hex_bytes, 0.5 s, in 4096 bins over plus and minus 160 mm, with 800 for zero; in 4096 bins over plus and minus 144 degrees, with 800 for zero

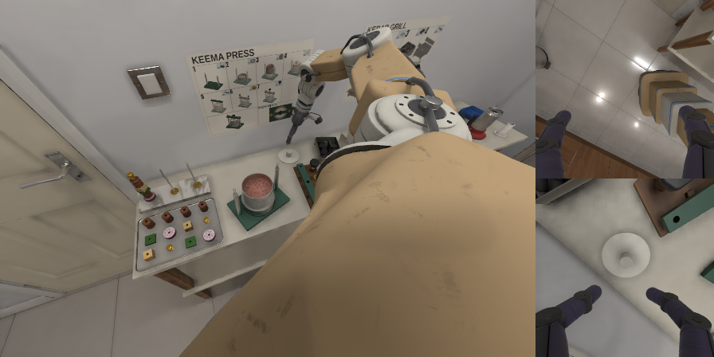R 104 539 657, -19 98 7, -39 -1 -92, 53, tips 0 -36 146, 0 34 147. L -508 315 -238, 0 100 0, 56 0 83, 126, tips 0 75 146, 0 -74 147. Base. Head -56 52. Camera 660, 0 79 62, 100 0 0

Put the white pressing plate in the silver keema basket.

87A800A31800800800B518008278018007D4801805801801800800800000800800800800800800800800800800800
